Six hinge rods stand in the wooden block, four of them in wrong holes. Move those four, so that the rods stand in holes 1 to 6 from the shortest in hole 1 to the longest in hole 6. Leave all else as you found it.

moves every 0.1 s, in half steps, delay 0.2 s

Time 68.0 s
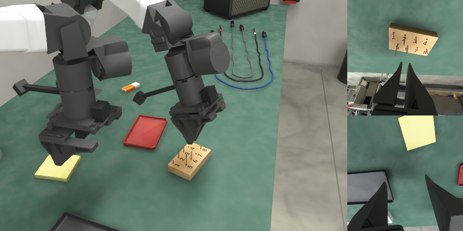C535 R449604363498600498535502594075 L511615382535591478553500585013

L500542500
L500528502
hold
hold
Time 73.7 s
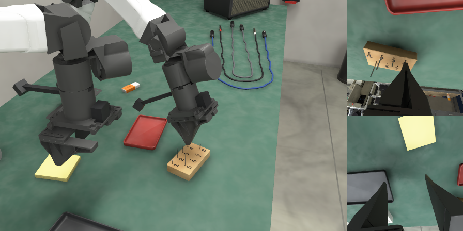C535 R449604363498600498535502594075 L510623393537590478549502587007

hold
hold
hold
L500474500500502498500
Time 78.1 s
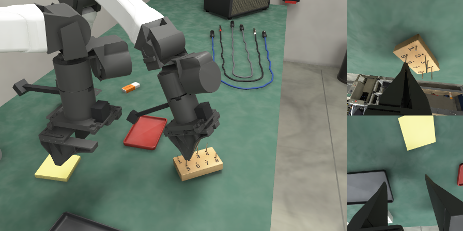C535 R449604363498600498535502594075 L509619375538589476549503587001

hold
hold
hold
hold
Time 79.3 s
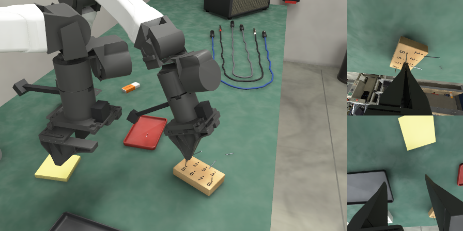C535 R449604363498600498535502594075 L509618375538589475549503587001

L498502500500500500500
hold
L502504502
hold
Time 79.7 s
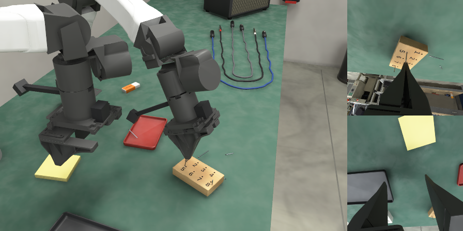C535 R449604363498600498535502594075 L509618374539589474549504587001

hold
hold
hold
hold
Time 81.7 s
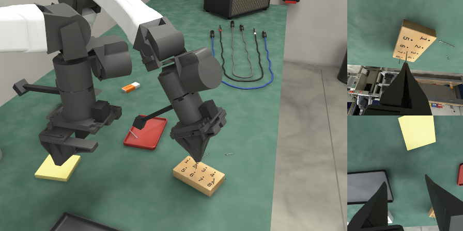C535 R449604363498600498535502594075 L514616370547584473549501587001

L498510502
L494510501
hold
hold
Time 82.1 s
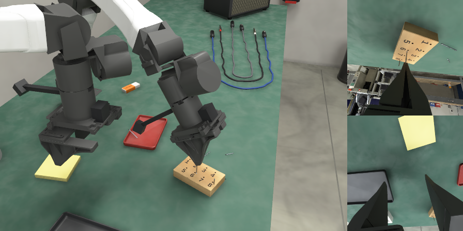C535 R449604363498600498535502594075 L514618370548583472548501588001

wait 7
L493508505504500503500
L493508507506502503500
L493506509
L491506509505502505500
L489506508
hold
hold
hold
L491506509505500505500
hold
L493506507
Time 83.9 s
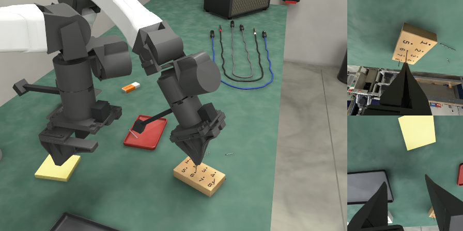C535 R449604363498600498535502594075 L514618370548584473549501587001

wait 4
L495488505499500494500
L493474505496500487500
L497474508496500487500
L501482506495500491500
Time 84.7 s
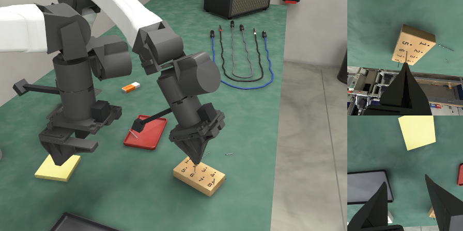C535 R449604363498600498535502594075 L513617371549583473548500587001

L502494500497500493500
L497502495497502493500
hold
L498500498
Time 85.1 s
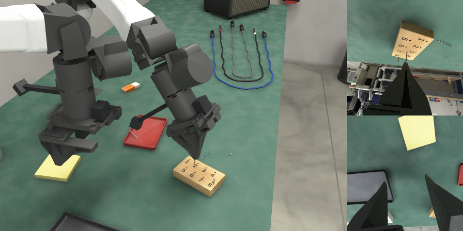C535 R449604363498600498535502594075 L513615371553580471548500588001

hold
hold
L503500494494498497500
L505506493493496495500
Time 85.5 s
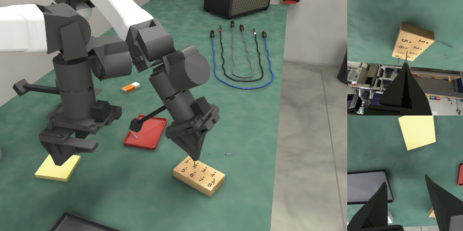C535 R449604363498600498535502594075 L513616371553579471549500587001

L501512492493496495500
L500514498
L498510500
hold
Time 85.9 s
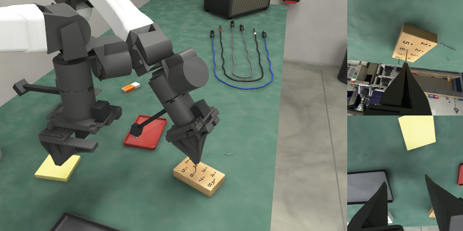C535 R449604363498600498535502594075 L514617370556577469547502588001

hold
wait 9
L495504507507500509500
L497500508510500516500
L495498505512500516500
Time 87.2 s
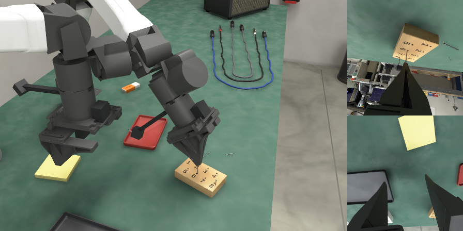C535 R449604363498600498535502594075 L514617370557576468547502588001

L497498504508498511500
L499504504507498509500
L504508503505498509500
L504508499503500507500
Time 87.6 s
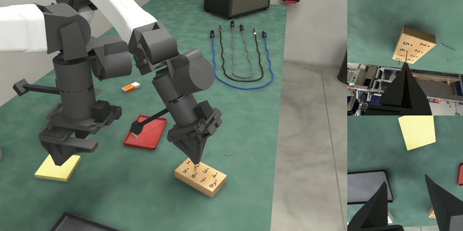C535 R449604363498600498535502594075 L513617371550582473547501588001

hold
hold
hold
hold
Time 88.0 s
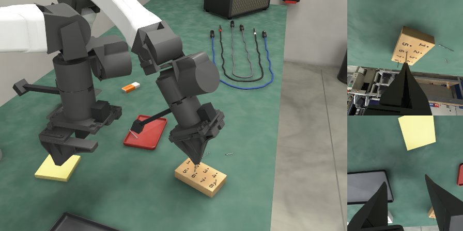C535 R449604363498600498535502594075 L514618371548584474546501589001

hold
L502514500502502500500
L502520500502504498500
L504520501
L502522502500502500500
L499522506
L497518504
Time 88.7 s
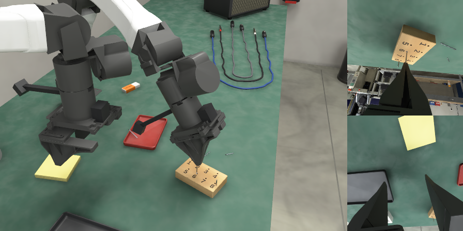C535 R449604363498600498535502594075 L515618370550582473548500588001

hold
hold
hold
L500506502
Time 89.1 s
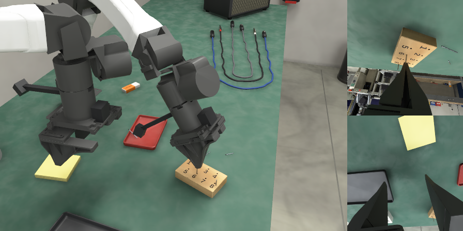C535 R449604363498600498535502594075 L515620370549583473548500588001

hold
hold
L500512502500500500500
L500516502
L499516504
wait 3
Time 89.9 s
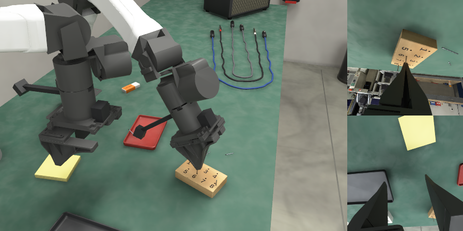C535 R449604363498600498535502594075 L515621370550582472548500588001

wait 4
L497510504502500500540
L497510504502500500540
L499510506502500500540
L501506504500500500538
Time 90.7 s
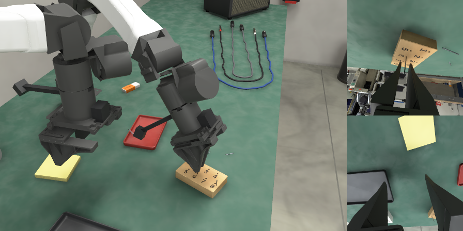C535 R449604363498600498535502594075 L514621370550582472548500588037

hold
hold
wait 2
L502502502508504511500
L504504503515508522500
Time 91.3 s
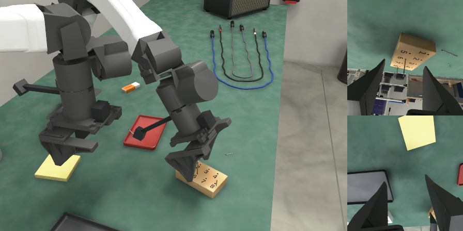C535 R449604363498600498535502594075 L515622370550582473548500588075

L504506503519510531500
L503510505521510534500
L501512508523510534500
L501512508523512534500
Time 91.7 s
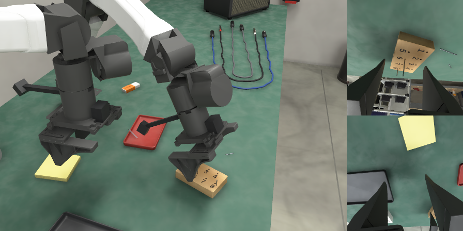C535 R449604363498600498535502594075 L515623371535591479553499585075

L499512508523512536500
L499512508521510534500
L497510508514506524500
L497508508
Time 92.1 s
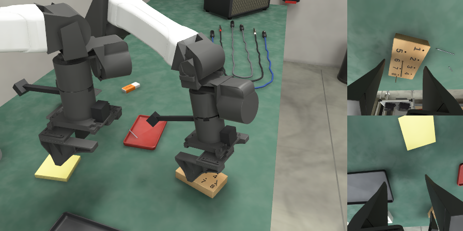C535 R449604363498600498535502594075 L515624371516598490558499581075

hold
hold
L501510496502502502500
L501520492504504501500
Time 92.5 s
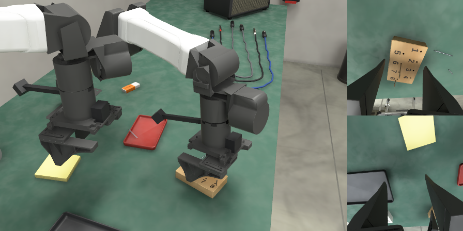C535 R449604363498600498535502594075 L515625372510599493559500581075

L503526494
L498528498
L498520498502502500500
hold
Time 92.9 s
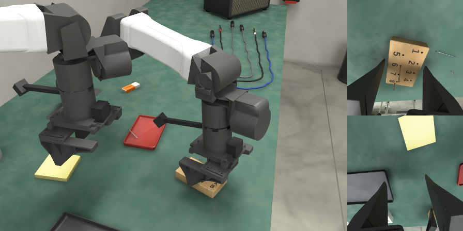C535 R449604363498600498535502594075 L515628371510599494560499580075

hold
hold
L498506500502502500460
L498506500502502500460
L496506499500502502460
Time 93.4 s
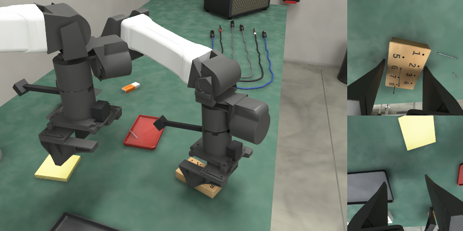C535 R449604363498600498535502594075 L515629371510599494561498580064

L496506499500502502490
L496506497502502500490
L496506499502500500490
L498506500
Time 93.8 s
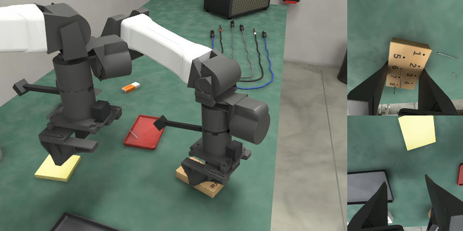C535 R449604363498600498535502594075 L515629371510599494561498579059

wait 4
L498496500
L498488498
L499480496
L500474498
L502476500498492498500
L500484502498484498500
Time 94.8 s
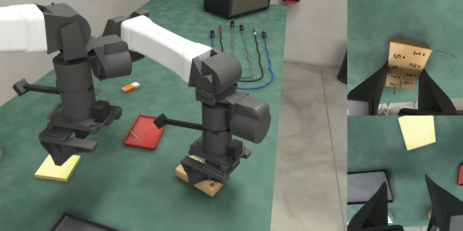C535 R449604363498600498535502594075 L515627371509599495561498580059

L497486504498478498500
L497484508498474498500
L498484512497466495500
L498486514497460495500
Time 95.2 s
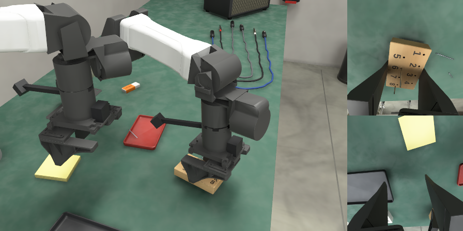C535 R449604363498600498535502594075 L514626372510599496551498586059

L496488516499456496500
L494490515499454496500
L492490515499454496500
L491490517499452496500
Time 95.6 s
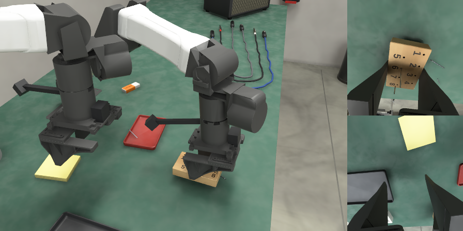C535 R449604363498600498535502594075 L514625375512599498529498596059

L494490515499452496500
L494490515499454496500
L494492515499454496500
L493492517499454496500
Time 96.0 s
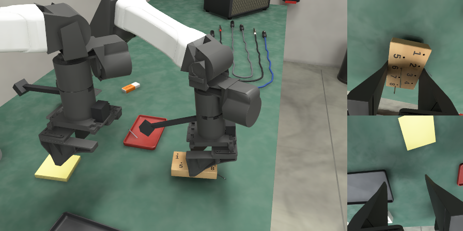C535 R449604363498600498535502594075 L512625377513599502501498600059

L491492517499454496500
L492490515498454498500
L492490515498452498500
L494492515499452496500
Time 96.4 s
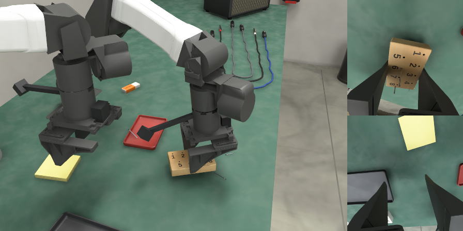C535 R449604363498600498535502594075 L510625380513599506474498597059

L491492517499454496500
L491492517499454496500
L492492515499454496500
L494492515499454496500
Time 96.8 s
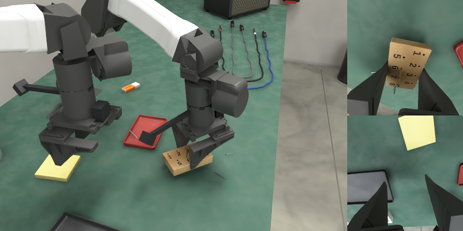C535 R449604363498600498535502594075 L508625383512599509448498586059

L492492515499454496500
L492492515499454496500
L492492515499454496500
L494494515499456496500
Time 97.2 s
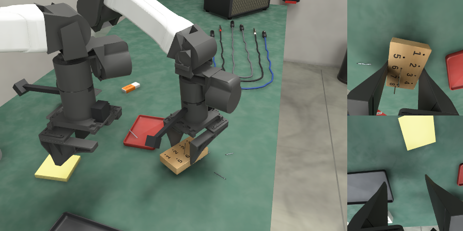C535 R449604363498600498535502594075 L506625385510599513427499568059

L494504511498468498500
L497516506
L499520504500494500500
L502514502500500500500
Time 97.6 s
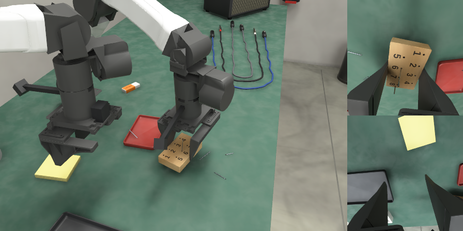C535 R449604363498600498535502594075 L505627387508599515415499553059

L502510500
L502512502
hold
hold
